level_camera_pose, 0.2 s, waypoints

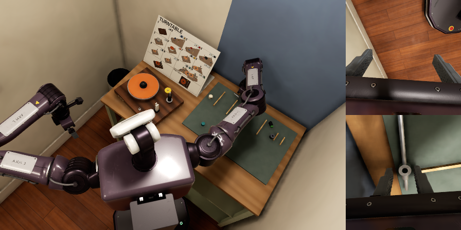R 481 1256 801, 1 100 0, -69 0 -72, 37. L -408 1105 513, 0 100 0, 54 0 -84, 110. Base. Camera 1293, 5 88 47, 100 -6 0
R620814450501600500431500428037 L398776378500600500554500416110 B500500500

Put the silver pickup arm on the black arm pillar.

R620816450500600500430500428037
